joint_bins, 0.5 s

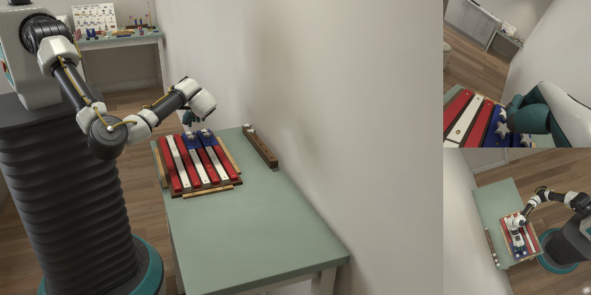R joints 0 49 110 96 -68 -51, 398 -256 86, 6 34 -94, 42 84 33, 0, tips 38 63 87, 17 58 127, 5 46 89, -11 45 91, -29 47 89. Torso joints 399. Base. Camera -209 -1294 663, 51 71 -49, 80 -60 -4

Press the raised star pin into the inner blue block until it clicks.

128 124 123 126 126 123 0 126 125 126 128 126 128 128 128 126 128 128 123 129 128 122 128 128 128 128
